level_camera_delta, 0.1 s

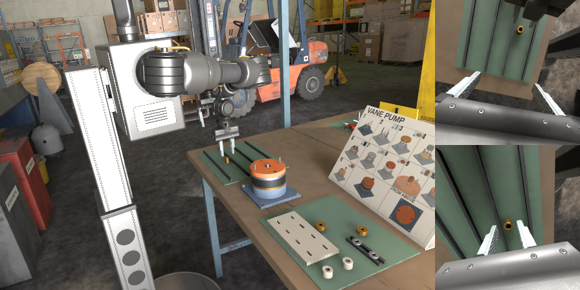R -12 519 1223, -1 100 1, -93 -1 -36, 40. L -61 425 1392, 10 97 -23, -93 0 -36, 110. Base. Camera 575, -4 37 93, 99 11 0

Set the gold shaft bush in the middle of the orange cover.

R497513510499500499500 L500503500500500500500 B500500500
